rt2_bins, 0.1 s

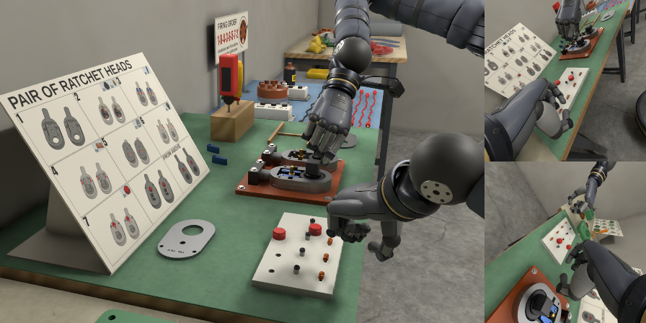R 479 -48 90, 35 -4 -94, 20 98 4, 12, tips 17 28 106, 17 67 108, 6 43 74, -10 40 66, -22 39 60. L 475 217 66, -4 -18 -98, -47 87 -14, 4, tips 18 -33 106, 18 -61 108, 6 -43 74, -10 -40 66, -22 -39 60. Base. Camera 681 778 422, -6 -93 -37, -100 6 0

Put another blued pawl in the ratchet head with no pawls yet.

0 139 114 128 129 133 122 222 128 128 128 128 128 128 128 128 128 128 128 128 128 128 128 133 127 125 124 130 143 244 128 128 128 128 128 128 128 128 128 128 128 128 128 128 128 128 128 128
